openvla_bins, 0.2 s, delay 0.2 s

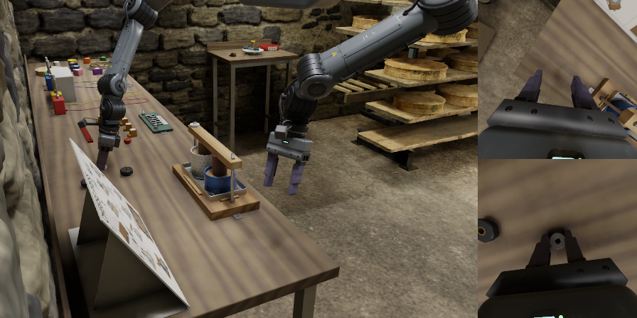R -492 18 1487, -30 90 31, -29 -40 87, 31. L 100 64 1002, -21 97 15, -80 -26 55, 57. Base. Camera 653, 1 -91 -41

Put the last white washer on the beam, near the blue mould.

148 116 110 128 113 121 0 128 128 128 128 128 128 156 128 128 128
